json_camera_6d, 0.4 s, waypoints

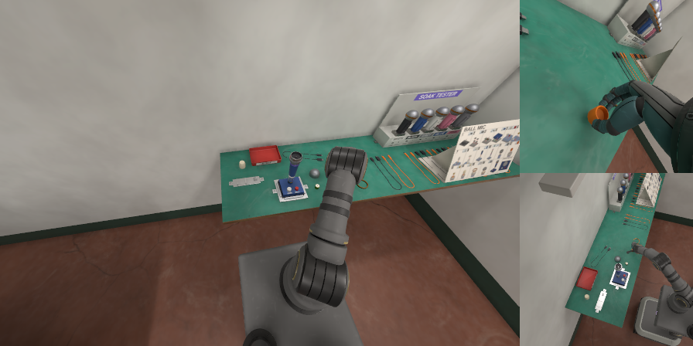R 445 48 904, 0 63 78, 87 -38 31, 25, tips 13 21 104, 20 57 105, 6 58 105. Base. Camera 1558, 0 -63 -78
{"arm": {"position": [0.445, 0.048, 0.904], "rotation": [-0.492, -0.677, 0.547, 0.871, -0.383, 0.308], "gripper": 0.025, "thumb": [0.013, 0.021, 0.104], "index": [0.020, 0.057, 0.105], "middle": [0.006, 0.058, 0.105]}, "base": [0.000, 0.000, 0.000]}

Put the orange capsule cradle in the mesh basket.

{"arm": {"position": [0.339, -0.024, 0.818], "rotation": [-0.777, -0.489, 0.398, 0.630, -0.601, 0.492], "gripper": 0.010, "thumb": [0.014, 0.028, 0.103], "index": [0.019, 0.054, 0.104], "middle": [0.006, 0.055, 0.104]}, "base": [0.000, 0.000, 0.000]}
